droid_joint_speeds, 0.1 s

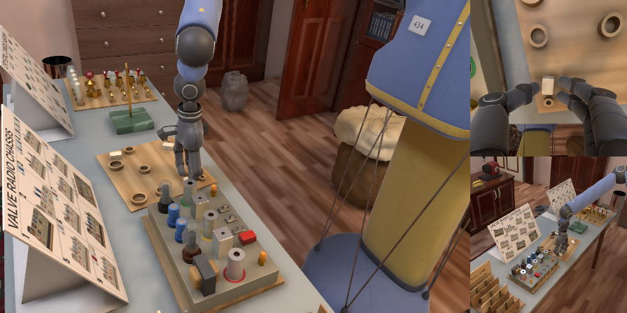R joints 103 27 -126 98 -59 7 -107, 783 -153 39, -1 0 -100, -7 -100 0, 29, tips 0 -26 176, 15 25 178, -15 26 178. Torso joints 718. Base. Camera 1089 617 651, -42 -72 -55, -89 46 8

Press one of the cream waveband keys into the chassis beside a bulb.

[-0.02, 0.01, -0.01, 0.01, 0.01, -0.02, -0.01, 0.81, 0.000, 0.000, 0.000, 0.000, 0.000, 0.000, 0.000, 0.000, 0.000, 0.000, 0.000, 0.000, 0.00]
